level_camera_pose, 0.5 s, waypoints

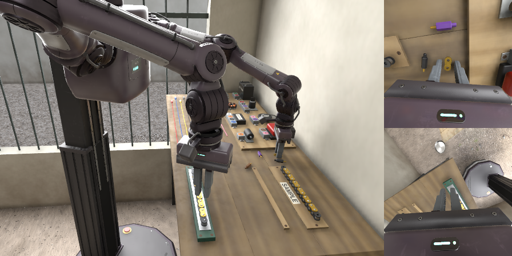R 34 404 512, 0 100 0, -95 0 33, 10. L 366 584 990, 0 100 0, 12 0 99, 28. Base. Camera 596, 1 44 90, 100 -2 0
R509601378500600500405500533010 L591646497500600500512500599028 B500500500

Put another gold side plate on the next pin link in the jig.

R508601378500600500405500532010 L592646498500600500512500599000 B499500500
